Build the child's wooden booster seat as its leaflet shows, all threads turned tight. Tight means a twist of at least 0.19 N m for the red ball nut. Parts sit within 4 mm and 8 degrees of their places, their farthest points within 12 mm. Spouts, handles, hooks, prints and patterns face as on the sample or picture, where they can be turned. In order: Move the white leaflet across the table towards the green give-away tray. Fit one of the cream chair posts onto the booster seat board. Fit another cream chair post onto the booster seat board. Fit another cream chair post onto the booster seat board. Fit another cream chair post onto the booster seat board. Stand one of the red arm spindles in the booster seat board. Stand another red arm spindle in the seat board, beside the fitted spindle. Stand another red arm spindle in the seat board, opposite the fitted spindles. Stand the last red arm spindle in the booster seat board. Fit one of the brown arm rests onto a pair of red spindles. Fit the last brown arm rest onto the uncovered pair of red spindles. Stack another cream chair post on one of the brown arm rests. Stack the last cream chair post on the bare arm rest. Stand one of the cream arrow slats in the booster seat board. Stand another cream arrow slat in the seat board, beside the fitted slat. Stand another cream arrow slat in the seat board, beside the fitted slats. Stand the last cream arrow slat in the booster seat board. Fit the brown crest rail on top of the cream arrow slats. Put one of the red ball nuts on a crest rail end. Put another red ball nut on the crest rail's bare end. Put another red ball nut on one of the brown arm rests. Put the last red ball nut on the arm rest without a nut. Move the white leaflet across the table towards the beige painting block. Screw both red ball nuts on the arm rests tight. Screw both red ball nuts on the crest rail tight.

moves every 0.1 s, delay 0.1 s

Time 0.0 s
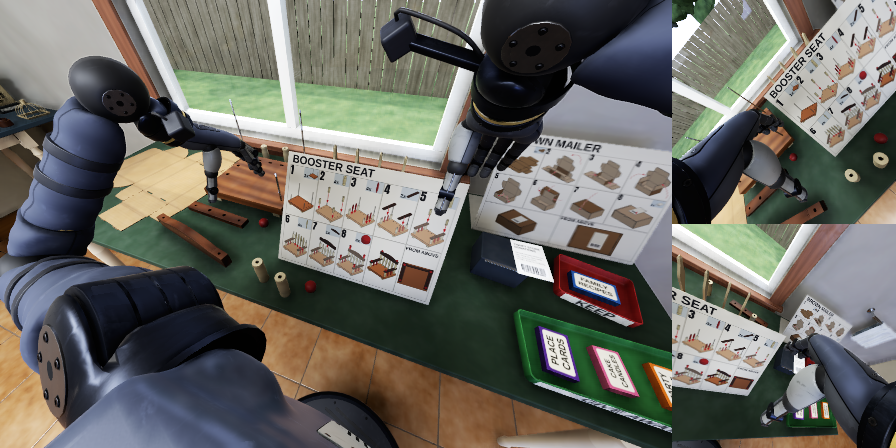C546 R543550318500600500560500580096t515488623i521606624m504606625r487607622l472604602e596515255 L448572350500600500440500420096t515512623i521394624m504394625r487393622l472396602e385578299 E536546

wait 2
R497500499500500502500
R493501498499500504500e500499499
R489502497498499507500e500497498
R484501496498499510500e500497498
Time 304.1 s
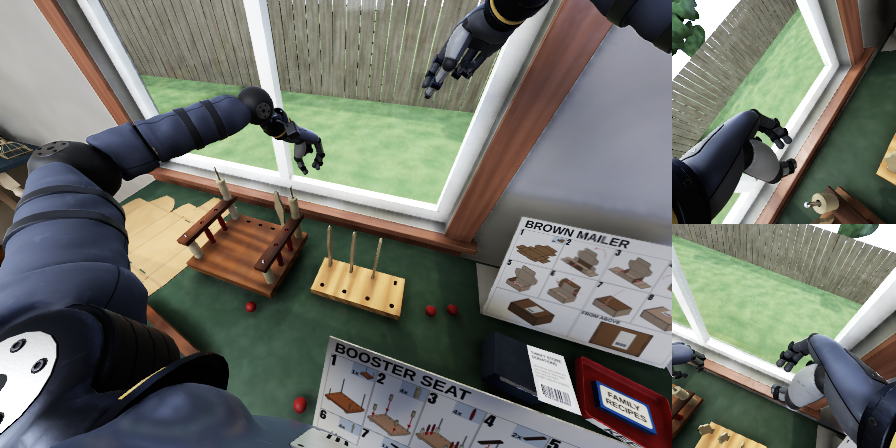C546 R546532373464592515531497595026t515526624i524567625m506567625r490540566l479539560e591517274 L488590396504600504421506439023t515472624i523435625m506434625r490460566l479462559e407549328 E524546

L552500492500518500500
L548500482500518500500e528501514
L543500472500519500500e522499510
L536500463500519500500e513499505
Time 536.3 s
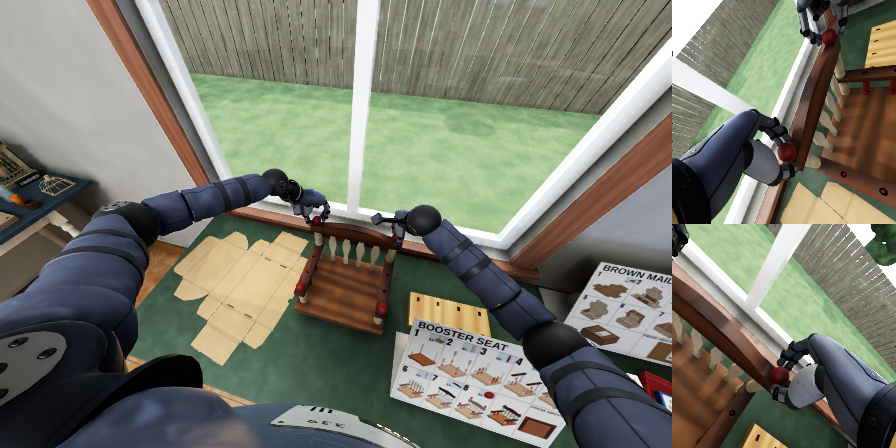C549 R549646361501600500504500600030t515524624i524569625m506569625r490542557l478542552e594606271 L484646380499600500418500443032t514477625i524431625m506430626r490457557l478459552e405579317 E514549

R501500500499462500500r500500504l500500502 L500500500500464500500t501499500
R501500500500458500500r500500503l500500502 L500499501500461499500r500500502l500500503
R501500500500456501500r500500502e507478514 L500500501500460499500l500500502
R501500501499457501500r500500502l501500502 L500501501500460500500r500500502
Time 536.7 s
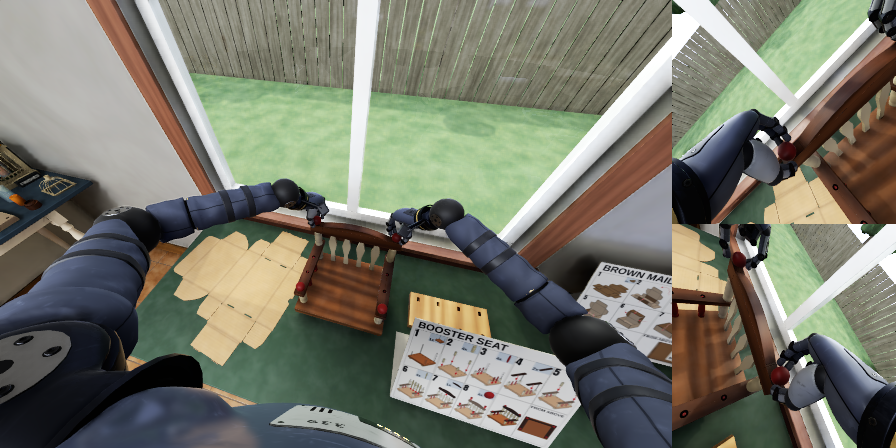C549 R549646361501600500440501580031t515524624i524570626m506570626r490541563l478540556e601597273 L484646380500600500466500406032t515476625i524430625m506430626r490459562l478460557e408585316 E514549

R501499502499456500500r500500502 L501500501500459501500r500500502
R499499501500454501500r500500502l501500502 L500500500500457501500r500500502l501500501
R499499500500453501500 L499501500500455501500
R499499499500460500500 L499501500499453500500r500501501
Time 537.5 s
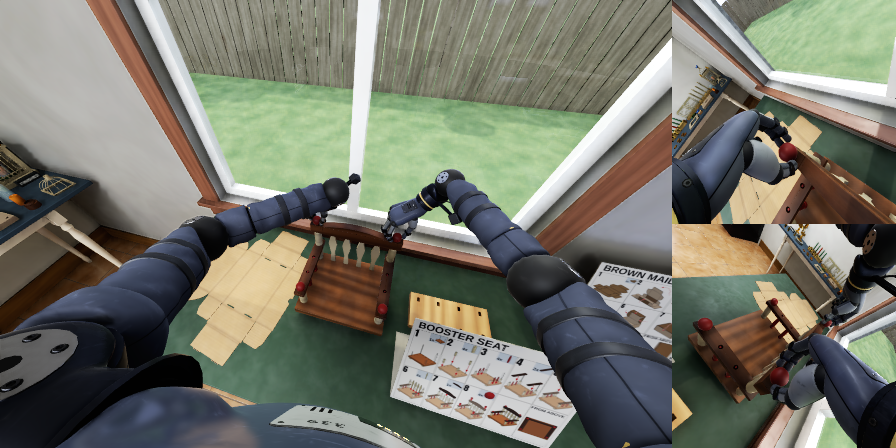C549 R549645361500600500401500489027t515525624i524567626m506567625r490541566l479539559e583586291 L484645380501600501576500434027t515474625i524432626m506433626r490460566l479461560e434594320 E514549

R500499500500518499500t503532488i498484495m500486494 L500500499500513501500t503476492i499511497m499511496
R499499500500530500500t503528489i498485495r500500497l501501497 L499499500500530500500t502481494i499509498m500510496r500500497l501499497
R499499500501540500500t503526490m500487495r500500497 L499499500500542500500t502482495i499508498m500509497r500500497e459491495
R499499500501544500500t502523492i498488496m499490496l500500498 L499499500500547500500t501484495i499506498m500508497l500500498
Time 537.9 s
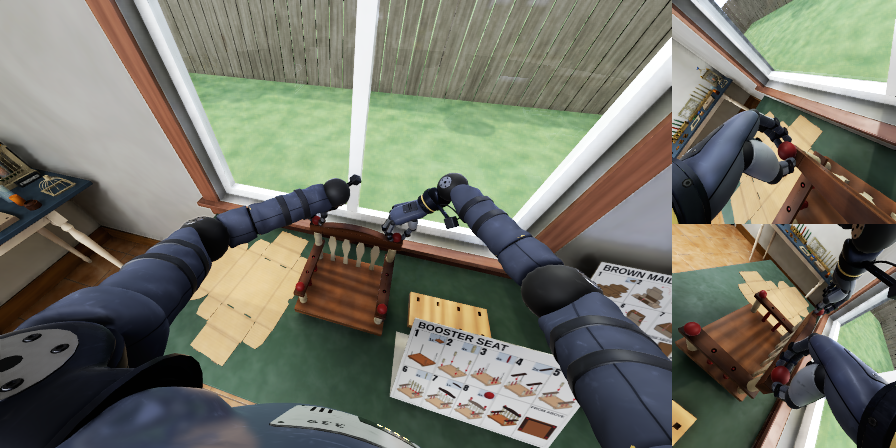C549 R549646361501600499403501522021t515529623i524565625m507565624r490541562l479540556e595591282 L484646380500600500559500419022t515471624i524434625m506434625r490460562l479460556e426592319 E514549

R499499500501544501500t502517495i499491498m499492498r500500497l500500498 L499499500500547500500t501488497i499504499m500505498r500500497l500500498
R499499500501543501500t501511498i499494499m500495499l500500498 L500500500500545499500t500491498i499503500m500504499l500500498e463485491
R499500500500542501500t501507498i499496499m500497499r500501497l500501498e508510485 L500499500500544499500t500492498r500499497l500499498
R500500500499542501500t501505499i499497499m500498499r500501497l500501498 L500500500500545499500t500493498l500499498
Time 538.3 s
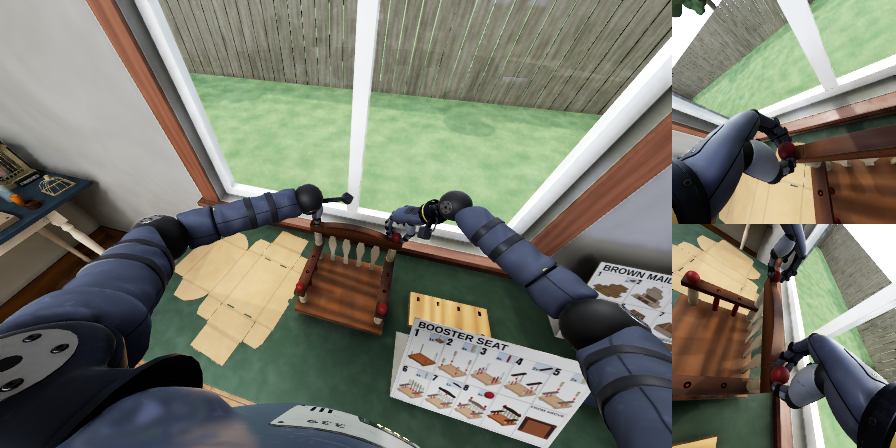C549 R549646361501600500437500577023t515528624i524566625m506566625r490540559l479540553e603596273 L484646380499600500494500400023t515471624i523433625m506434625r490460559l479460553e410587316 E514549

R500500500500543500500t501503499i499498499m500499499r500501498 L501500500500546500500t499494499i500503499m501503499l500499498
R500500501500541500500r500501500l500501500 L501500500500543500500t499497499i500501499m501502499r500499499e488479502
R500500501500537500500t501508498i499495499m500496499 L500500500500537499500r500499500l500500501
R500500500500533500500t502514496i499493498m500494498r499501500 L500499500500534499500t501496499m500503499r500499501
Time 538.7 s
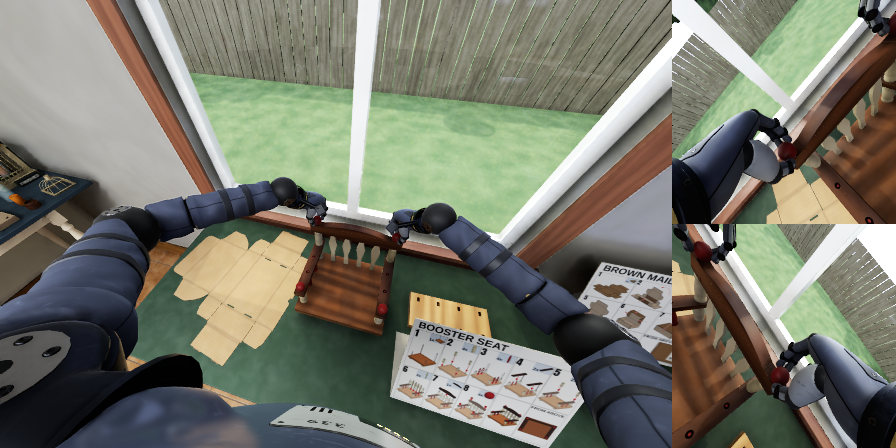C549 R550646361500600500486500599024t515527624i523566625m506566624r490542557l478541552e600600272 L484646380499600500439499421024t514472624i524433625m506433625r490459557l478459551e405580316 E514549

R500500500500532500500t503520494i499491497m500492497l500500499 L501499500500533500500t501492498i499503499m500505498
R500500500500532499500i499491498r500501498 L501499500500533500500t501486497i499506499m500507498
R500500500499532499500t502518495m500493498 L501499500500534499500t501482495i499508499m500509497r499499499l500499499
R501500500499536500500i499492498 L501499500500537499500
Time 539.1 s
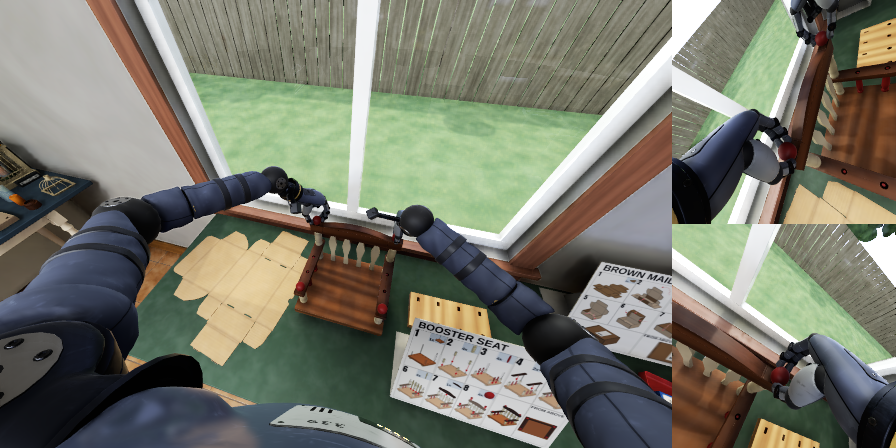C549 R549645361500600501535499594022t515528624i524565625m506565624r490542557l478541552e591605274 L483646381499600500408499460023t515472624i523433625m506434625r490458558l478459553e407579318 E514549

R501500500499540500500t502516496m500494498e464501517 L501500499500542500500t501484495r500499498
R500500500499537499500t502513497i499494499m500495499 L501500499500539500500t500489497i499504499m500506498l501500499
R500500500499529499500t502510498i499496499m500497499 L502499499500530500500t500493498i500502499m500504498r500500499l500500499
R500500499499511500500t501505499i500498500m500499500 L501499499500513500500t500496499i500501499m500502499
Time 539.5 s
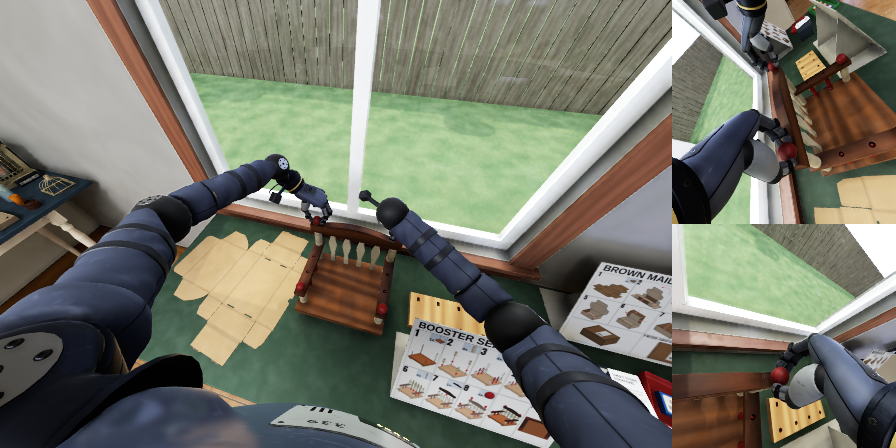C549 R549645361500600501579500562023t514527624i524564625m506565625r490543556l478541551e577606280 L484646380500600500401500516022t515471624i523434625m506434625r490457556l478458552e420581323 E514549

R500500499499491500500t501500500i500501500m500500499 L501499499500493500500t500499500i500499500m500499500r500500501l500500501
R501500499499473500500t501499500i500502500m500501500 L501499499500475501500t500501500i500498500m500498500r500500501l500500501e473498491
R501501499499459500500t500498500i500503500m500503500 L500500499500463501500t500501500i500497501m500497500
R501501499499455500500e542495484 L500500498500459500500t501501500i500497500m500497500
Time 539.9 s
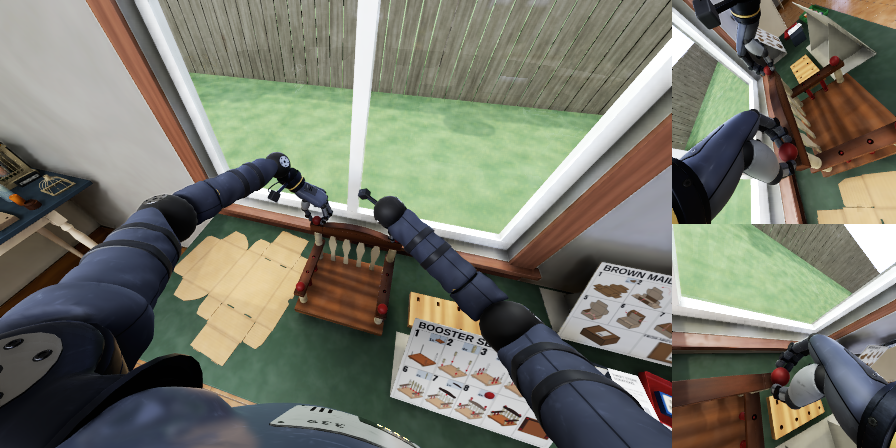C549 R549645362500600500573500568026t515525624i524566625m506566625r490543556l478541551e579607279 L484645381500600500401500510026t514474624i524433625m506433625r490457557l478458552e419581322 E514549

R501501498500459500500 L500500498501462499500
R501500499500462500500 L501500500501466499500
R500501500499464500500i500501500r500499502l500500501 L500500500500467500500t500501500r500502504l500500501
R500500500499465500500i500502500m500501500 L500500500499468500500
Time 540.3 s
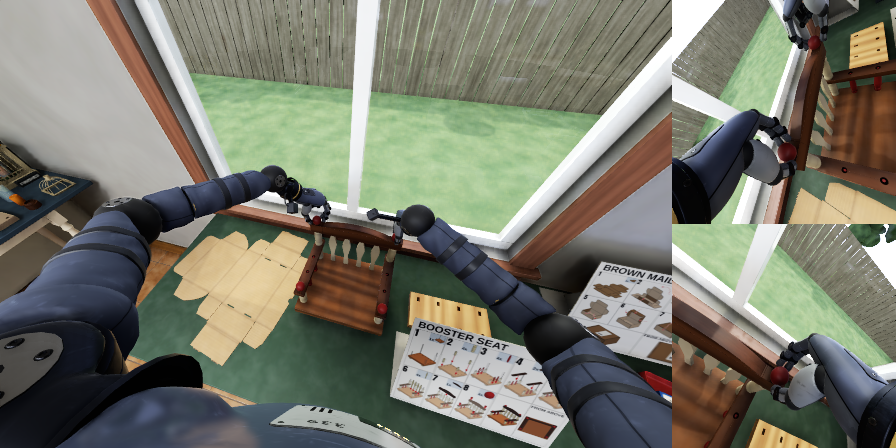C549 R549645362501600500512500599029t515524624i524568625m506569625r490543556l478541551e596603272 L484645380500600501414500449030t515475624i524430625m506430625r490457557l478458552e405577317 E514549

R501500500500465501500r500498506l501498505e520484498 L500500500499468500500t500501500r500501504l501502503
R501501500500464501500r500499504l501499503 L500500500500466500500r500501504l501501503
R501500500499462500500l501497504 L500500500500464500500r500501504l500501503
R501500500499460500500r500500502l501498503e505481510 L500500501500463500500l501502503
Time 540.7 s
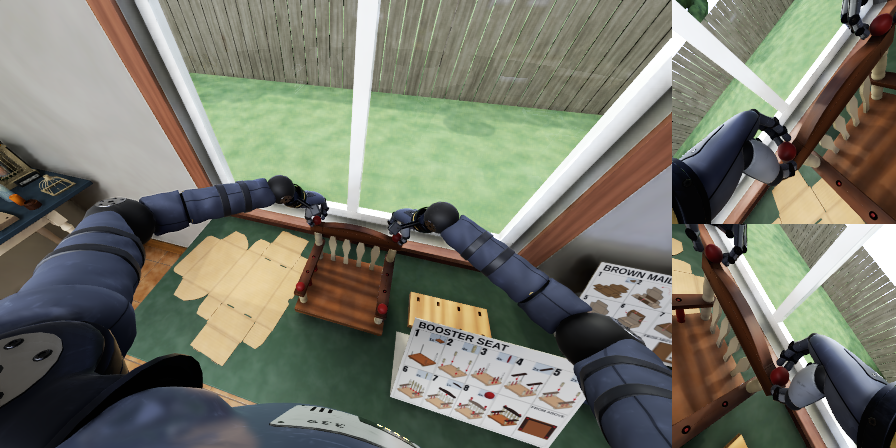C549 R549645361501600500465500594030t515524624i524570625m506569625r490541561l478540555e602598272 L484646380499600500443500418031t514476624i524430625m506430625r490459562l478460555e405578317 E514549

R501500500500460501500 L500500501500463500500r500500502l501502503
R501500501500460501500r500500502 L500500501500463500500l501501503
R500500500499458500500r500500502l500501501 L500500500500461500500r500500501
R500499500500454500500 L500501500500458501500
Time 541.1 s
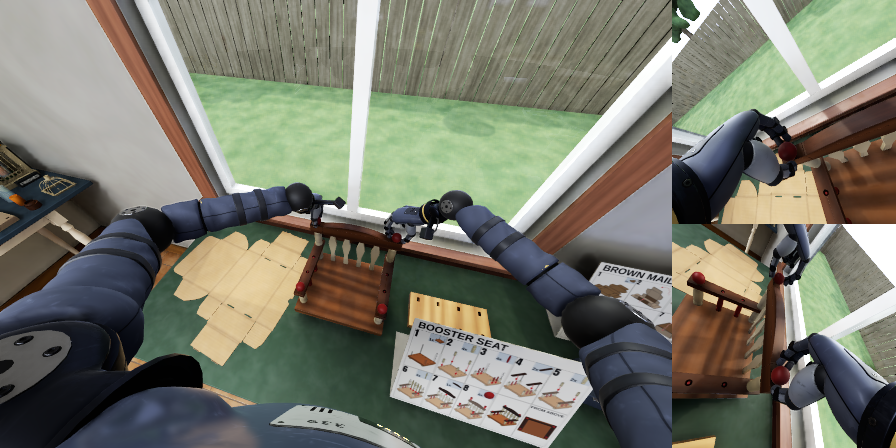C549 R550646362500600500414500551031t514524624i524570626m506570625r490541563l479538558e599591280 L484646380500600500503500400031t514476624i524430625m506430625r490460565l479461559e414586318 E514549

R499500500500455500500t501500500r500500502l500501501 L500501501500455501500
R499500500500464500500 L500500500500453500500
R500500500500476500500t501502500i500499500l500500501e474484520 L500500499499456500500t501499500i500502500m500501500e542508507
R501500500500489500500t501514497i499493498m500494498r500500499l500500499 L500500499499466501500t501491498i500504499m500504499r500500499
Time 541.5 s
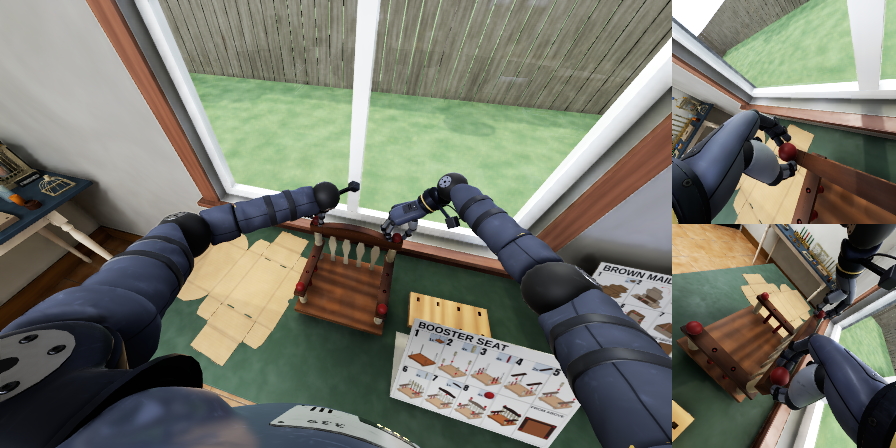C549 R549646361500600500400500498031t515524624i524570626m506570625r490541565l479539559e587587289 L484646380501600501559500419031t514476624i524430625m506430625r490460566l479461559e427591320 E514549

R501499500500500499500t500502500i500498500m500499500r500499501l500500501 L501500499500482501500t500498500i500501500m500501500r500500501
R500500499500511499500t501515496i499492498m500493498r500500499l500501499 L501500499500502501500t501493498i500502499m500503499r500499500
R500500499500522500500t503527490i498486496m499489496r500500497l501501498 L499500500500520500500t503480494i499510498m499509497r500499498l500499498
R500500499500535500500t504530488i498484495m499487495 L499500500500536500500t504466486i498517495m499516493r500500497l501500497
